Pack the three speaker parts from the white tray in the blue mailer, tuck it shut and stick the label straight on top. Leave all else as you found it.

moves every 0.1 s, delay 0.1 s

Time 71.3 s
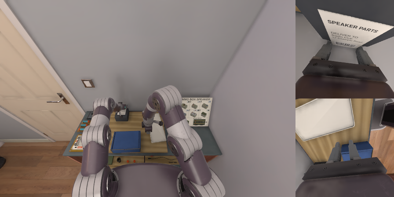C544 R501682339500600505505505400027e518564307 L435694414500570571400500499076e443599329

L501489498502500500500
L500483497504500500500
L500483495505500500500
L501489497504500500500
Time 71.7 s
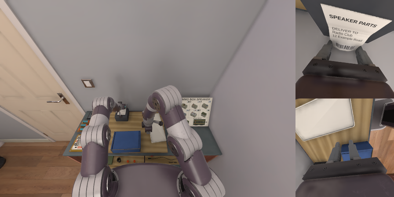C544 R501682339500600505505505400027e518564307 L435690413500567574400500499073e443595328

hold
hold
L501499499
hold
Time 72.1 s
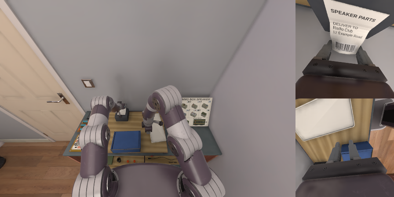C544 R501682339500600505505505400027e518564307 L435688413500566575400500499073e443594328

hold
L501492496504500500497
L501486492508500500508
L501484490510500500500
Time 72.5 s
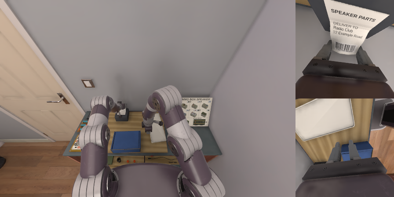C544 R501682339500600505505505400027e518564307 L435686412500563578400500499070e442592327

L501484489509500500497
L501483489508500500500
L501482490507500500500
L501481490506500500500
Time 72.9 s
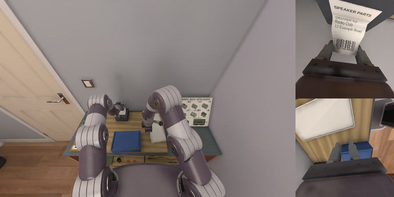C544 R501682339500600505505505400027e518564307 L435679407500552585400500499069e442588324

L501480490504500501500
L501479490
L501478490
L501478490499500500500
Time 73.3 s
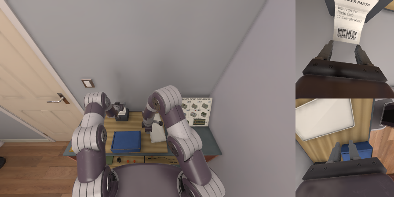C544 R501682339500600505505505400027e518564307 L435671403499548588400500499069e442580321

L501480490498500500500
L500488494
hold
L501499499
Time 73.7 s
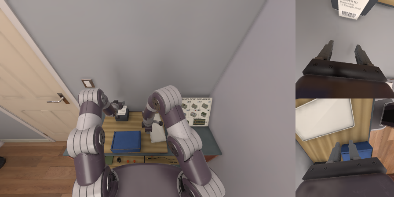C544 R501682339500600505505505400027e518564307 L435664401499550587400500499069e442575318

hold
hold
L502498499
L503498499 B500502500
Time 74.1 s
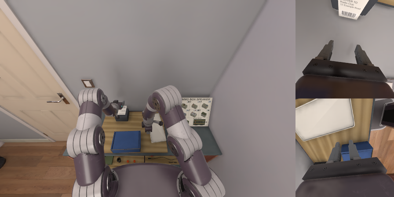C544 R501682339500600505505505400027e518564307 L436664400499550587400500499069e443575318

L504499499 B500504500
L505500499 B500505500
L506499499 B500506500
L508499499 B500507500
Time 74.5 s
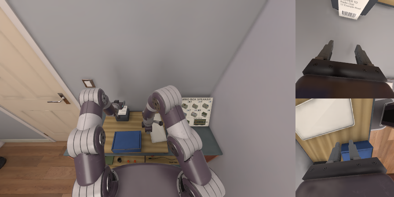C544 R501682339500600505505505400027e518564307 L438664400499550587400500499069e444574318

L509499499 B500508500
L510499499 B500509500
L511498499 B500511500
L513499498 B500512500
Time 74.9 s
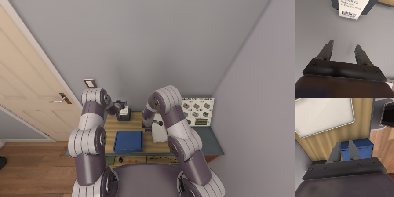C544 R501682339500600505505505400027e518564307 L442664401499550587400499499069e446574318

L513499498 B500513500
L514499499 B500513500
L514498499 B500514500
L516498499 B500515500
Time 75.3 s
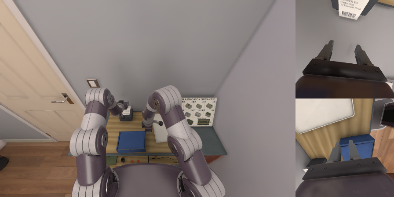C544 R501682339500600505505505400027e518564307 L448664400499550587400500499069e450574318

L516499499 B501516500
L516499499 B501516500
L516499499 B500516500
L517499498 B500516500
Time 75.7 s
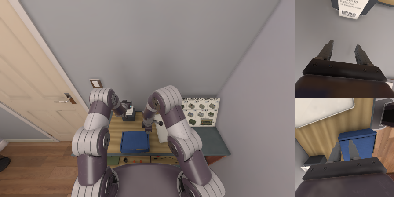C544 R501682339500600505505505400027e518564307 L455664400499550587400500499069e455574318

L517499498 B500517500
L518499499 B500517500
L517499499 B500517500
L516499498 B500516500
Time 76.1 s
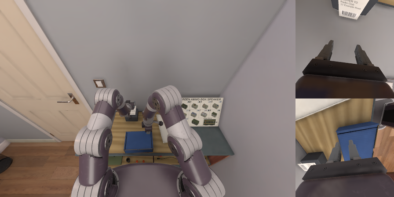C544 R501682339500600505505505400027e518564307 L462664400499550587400500499069e460574318

L517499498 B500516500
L517499499 B500516500
L516498499 B500515499
L514498499 B500514500
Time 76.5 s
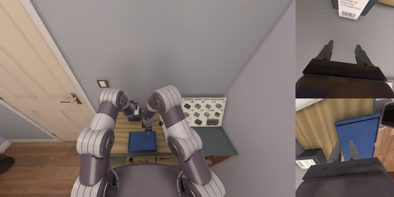C544 R501682339500600505505505400027e518564307 L469665400499550587400500499069e465574318

L514499499 B500514500
L514499499 B501513500
L512499499 B501512500
L511499499 B500511500
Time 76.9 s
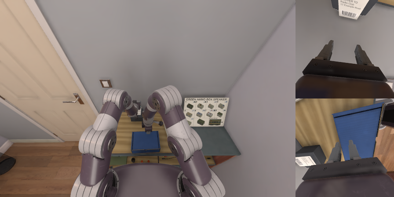C544 R501682339500600505505505400027e518564307 L474664400499550587400500499069e469575317

L511499498 B500510500
L510499497 B500509500
L508499498 B500508500
L507499499 B500506500
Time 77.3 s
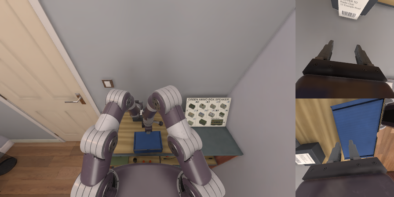C544 R501682339500600505505505400027e518564307 L478664400499550587400500499069e471575317

L506499499 B500505500
L505499499 B500504500
L503499499 B500503500
hold
